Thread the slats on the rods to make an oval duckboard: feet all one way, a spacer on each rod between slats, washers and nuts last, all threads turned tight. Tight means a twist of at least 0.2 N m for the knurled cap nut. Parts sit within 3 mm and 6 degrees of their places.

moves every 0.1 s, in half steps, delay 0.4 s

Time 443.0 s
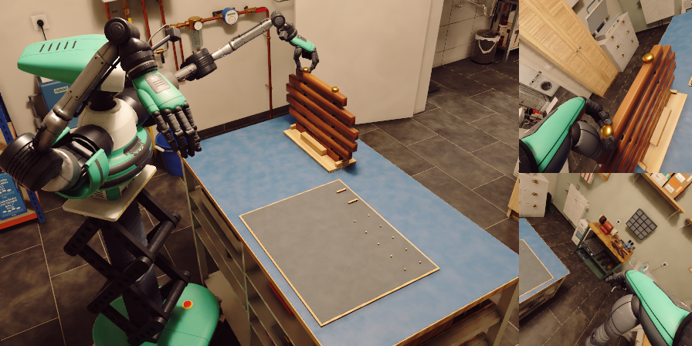C536 R450632459499600501571501429096t515488623i521606624m504606625r487607622l472604602e374640455 L531701696500600500401500517018t515469624i524437625m506435625r490459559l479460553e436683677

hold
L500500500500498500500t500495499r500499500
L500500500500488500500t500498500i500501500m500501500
L501500499500452500500t500501500i500499500m500499500r500501500
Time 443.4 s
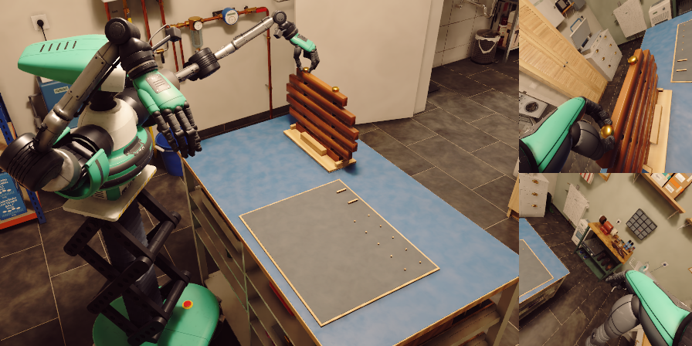C536 R450632459499600501571501429096t515488623i521606624m504606625r487607622l472604602e374640455 L531701696500600500403500523019t515469624i524437625m506435625r490459557l478459552e436683676

L500502497499414499500t500501500r500501500
L500502497499392499500t501501500i500498500m500498500
L500500497497388497500t501501500i500498500m500498500
L501498499499386499500t500501500
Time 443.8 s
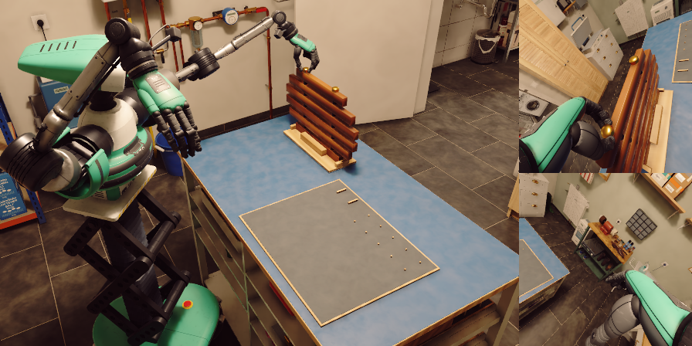C536 R450632459499600501571501429096t515488623i521606624m504606625r487607622l472604602e374640455 L532701696500600500401500516020t515470624i524436625m506434625r490458556l478458551e434684678

L503496500499386499500t500498500i500503500m500503500r500501510l501503508e558496459
L503496500499386499500t500497500i500501500m500504500
L501494501501394499500m500504500
L501498499501434501500t500499500i499501500m500499500
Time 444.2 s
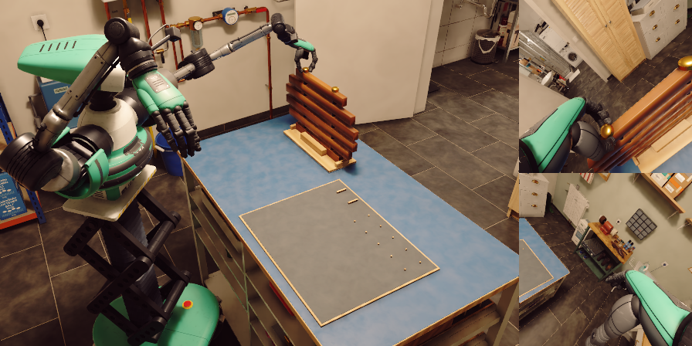C536 R450632459499600501571501429096t515488623i521606624m504606625r487607622l472604602e374640455 L531701696500600500417500444024t515472624i524434625m506432625r490459556l478458551e434685678

L500498497501484501500t501495498i499504499m500501499r500500499l500499499
L499502499500542503500t501491497i499506498m500503498r500500497l501500497
L497502500500586503500t501495499i500504499m500503499l501500497
L494500500500608503500r500500497l501500497
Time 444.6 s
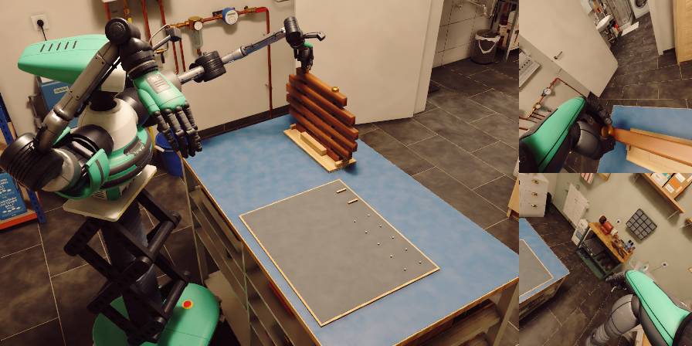C536 R450632459499600501571501429096t515488623i521606624m504606625r487607622l472604602e374640455 L532701696501600500479500402021t515471624i524435625m506435625r490460566l479461559e447683667

L496502499501614501500t499495499r500500497
L499502499499616501500t499494498m500503499r500500497l500500498
L500502500499614501500t499493498i499504499r500500497l500500498
L501500501499612501500m500504499r500500497l500500498
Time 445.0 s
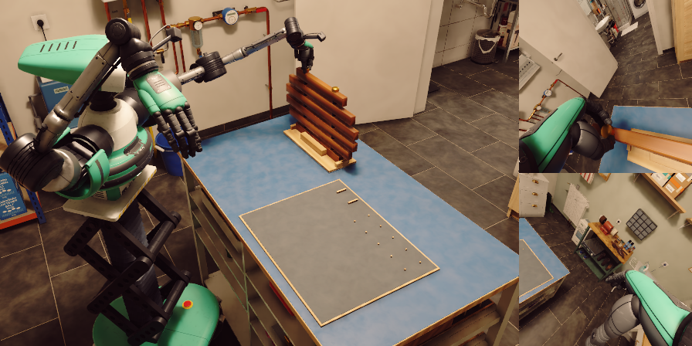C536 R450632459499600501571501429096t515488623i521606624m504606625r487607622l472604602e374640455 L532701696499600500446500416019t516469624i524436625m506434624r490460563l479461557e438685675

L503498503500604500500t499494498i499503499m500503499e532490479
L501500501499568499500t500498500i500501500m500501500r500500501l500500501
L501500499499520499500t500501500i500499500m500499500
L499500499499462499500t500501500i500498500m500498500
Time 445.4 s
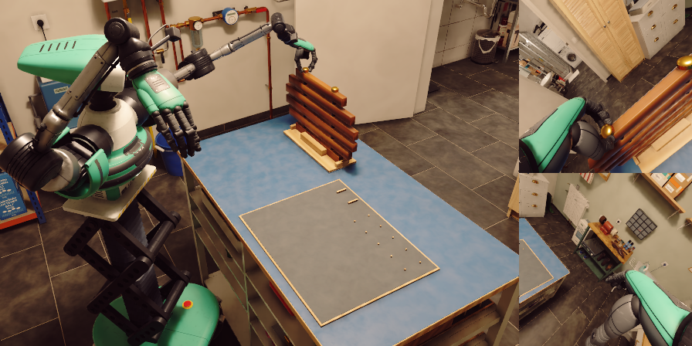C536 R450632459499600501571501429096t515488623i521606624m504606625r487607622l472604602e374640455 L531701696499600501402499482018t516469624i524437625m506435624r491460560l479461554e432684679

L499500499500416500500t500501500i500497500m500498500
L499500499499394499500t500501500m500498500
L501500499500388497500m500499500
L503500497500386497500i500498500m500501500r500500502l500500501
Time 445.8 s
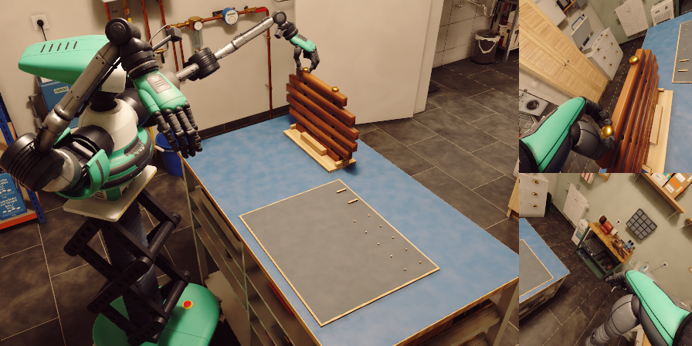C536 R450632459499600501571501429096t515488623i521606624m504606625r487607622l472604602e374640455 L532701695500600500401500517021t516471624i524437625m506434625r491460560l479461554e434684678

L504498499499386499500t499499500i500502500r499500506l500500505
L503496500499386499500t499497500i500504500m500504500e570492443
L501496501500390500500
L500494500503428500500t500501500m500504500
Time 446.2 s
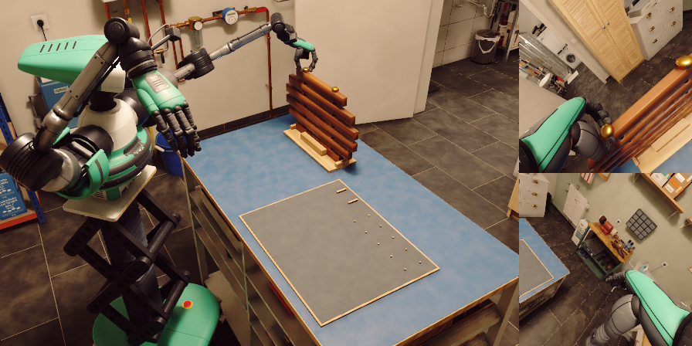C536 R450632459499600501571501429096t515488623i521606624m504606625r487607622l472604602e374640455 L531701696500600500416500446024t516472624i524434625m506432625r491460560l479461554e434685678

L500498497501478501500t501497500m500499500r500499500
L499500499500538503500t501493498i499502499m500502499r500499498l500500498
L497502500500584503500t501492498i499503499r500500497l501500497
L494502500501608501500m500504498r500500497
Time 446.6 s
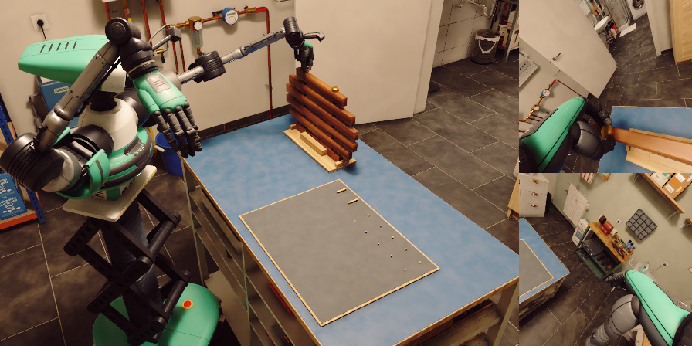C536 R450632459499600501571501429096t515488623i521606624m504606625r487607622l472604602e374640455 L532701696501600499478499402020t514471624i524436625m506435625r490460566l479461559e447683667

L494500500501614501500t499494498i500503499r500500497l501499497
L497502500500614503500r500500497
L499502501499614501500i499504499m500504499r500500497l500499498
L500500503500612500500t498494499i499504499r500500497l500500498
